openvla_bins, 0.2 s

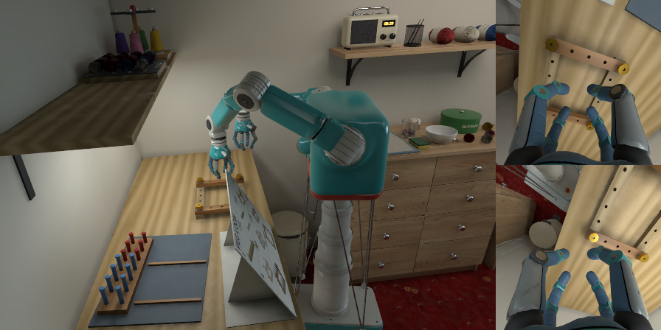R -11 -87 1552, 7 90 43, -96 -6 27, 40, tips 0 -27 123, 27 0 123, 0 26 123, -27 0 123. L -105 33 1382, 5 90 44, -34 43 -84, 39, tips 0 26 123, 27 0 123, 0 -26 123, -27 0 124. Base. Camera 792, -5 -90 -44

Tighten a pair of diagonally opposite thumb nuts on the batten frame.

126 137 130 127 119 124 81 128 128 128 128 128 128 128 128 128 128 128 128 122 135 126 128 122 125 79 128 128 128 128 128 128 128 128 128 128 128 128 128 128 128
